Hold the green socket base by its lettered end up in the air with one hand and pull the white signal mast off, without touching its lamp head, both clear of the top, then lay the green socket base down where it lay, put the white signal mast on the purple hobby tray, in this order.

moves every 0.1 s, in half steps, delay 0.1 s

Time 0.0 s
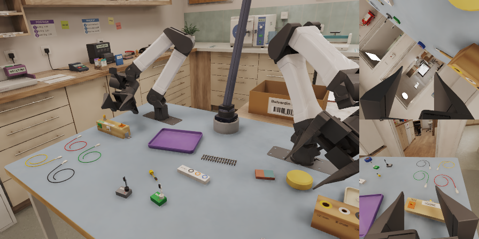C523 R425577462474544414404497528075 L557578355416530455554551433075

hold
R505482489499490513500 L499498498501502497500
R510454472500476532500 L493494497501506494500
R518438452499462549500 L489490495501508494500
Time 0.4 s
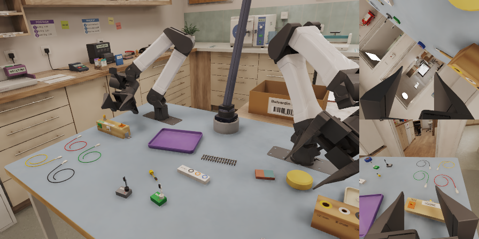C523 R425577462474544414404497527075 L557578355416530455553551433075

R524428435499448559473 L487484495500510493461
R522434429501442565500 L485480493497512492500
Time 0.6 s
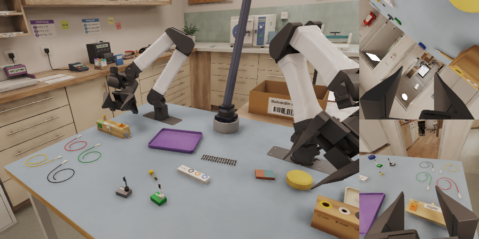C523 R428575458479543412402490518075 L556578355415530458552552432064

R519450429503440568500 L487480495494510492500
R522466427505440572500 L485480496494512492500
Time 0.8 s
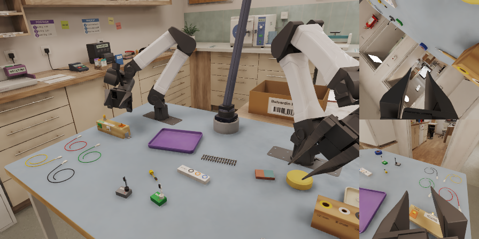C523 R430571453486541410403477505048 L554577355414531460550551430036

R525476423504438577500 L483482497494512492500
R526488421504438580500 L481482496494514492500
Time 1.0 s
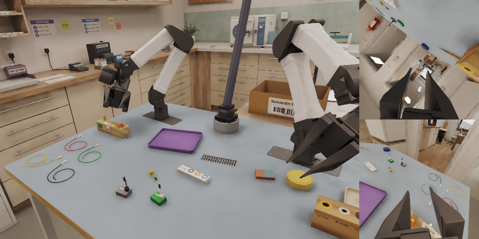C523 R433569448495540409406466490048 L553576355413531462549550428036

R522498419500438582500 L481482496494514492500
R520508419499438583500 L479482497494514492500
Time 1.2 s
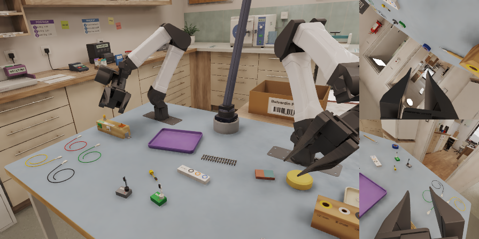C523 R436568442504540409415453475048 L551574355412531465547549426036

R520514419497436584500 L479484497494514492500
R522520422496436583500 L477482491492516491500
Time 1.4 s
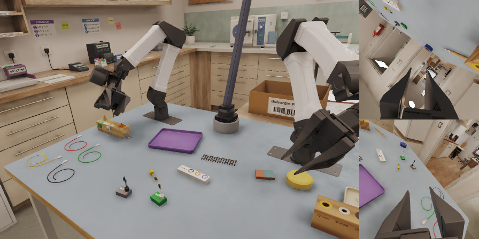C523 R439569437512541410427442463048 L550573356411532468544548424036

R526522424496434580500 L475482485486516490500
R528524428497434577500 L476482483484516491500
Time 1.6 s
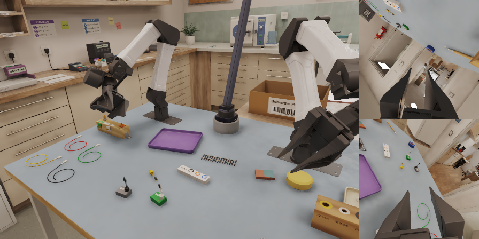C523 R442570431520543412444432454048 L548572356410532471542547422036

R531524428497434577500 L475486485483516492500
R530522431496432575500 L475488488483514492500
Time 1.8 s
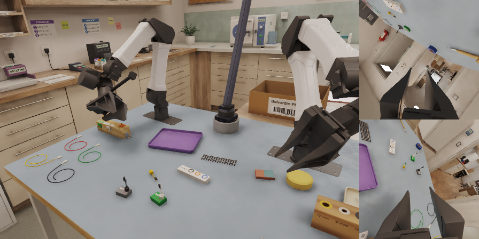C523 R444572426527546415463423447048 L546572356409533475539545420036

R533522434495432574500 L475490488484514494500
R531520435496432573500 L472488488484516494500
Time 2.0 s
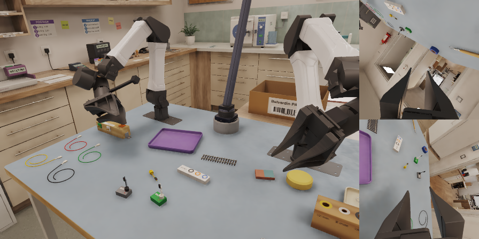C523 R447572420532549419485418445048 L544572356408533478536544418036

R534520436495430571500 L471488486484516494500
R535520437497430570500 L471486486484516494500
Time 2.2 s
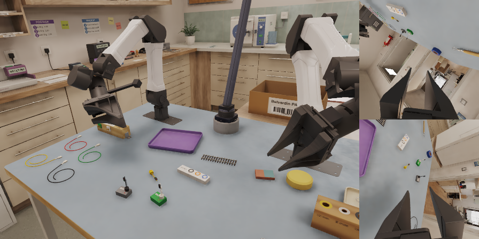C523 R449572416536551422501416446048 L542572357408534480534543416036

R534522440497428570500 L472486488482516495500
R533526446496428568500 L473486489482514495500
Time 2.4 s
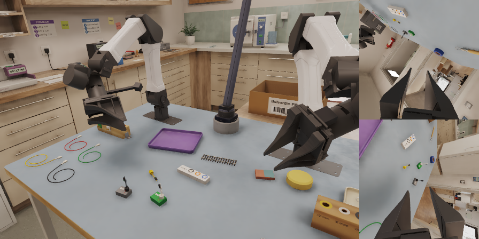C523 R452572409541556428528417451048 L540571357407534484530542414036

R533530449496428568500 L473486489482514495500
R533532449496428568500 L470486489482514495500
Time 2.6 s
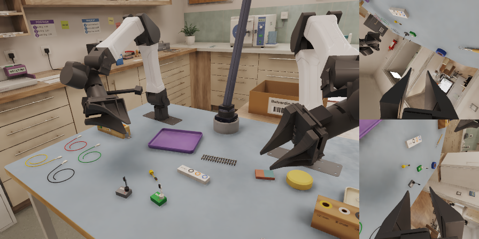C523 R455572405543559432542420457048 L538571357407534487527540413036

R531534450495426567500 L469484490482516495500
R531534450495426567500 L469484490483514497500
